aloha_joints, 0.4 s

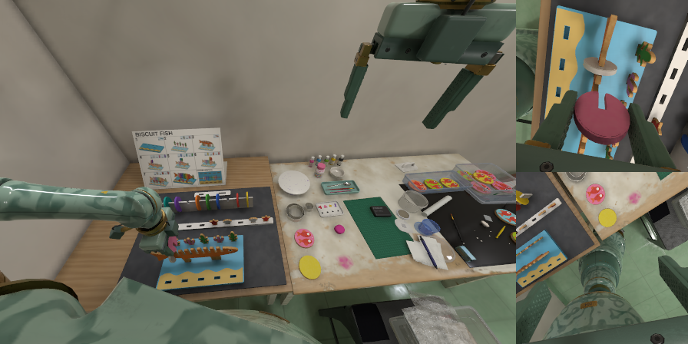R joints 133 26 -100 92 -95 121 -156, 397 -105 594, 0 0 -100, 0 -100 0, 110. L joints 74 82 -113 134 77 -75 12, 244 341 177, 1 0 -100, 94 34 1, 50. Torso joints 480. Base. Camera 104 22 720, 68 18 -71, 26 -96 0
[1.284, 1.425, -1.970, 2.333, 1.351, -1.305, 0.202, 0.46, 2.313, 0.457, -1.740, 1.611, -1.652, 2.104, -2.719, 1.00, 0.480, 0.000, 0.000, 0.000]

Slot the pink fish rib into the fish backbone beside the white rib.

[1.263, 1.429, -1.980, 2.333, 1.321, -1.287, 0.203, 0.45, 2.314, 0.457, -1.740, 1.612, -1.653, 2.104, -2.719, 1.00, 0.480, 0.000, 0.000, 0.000]
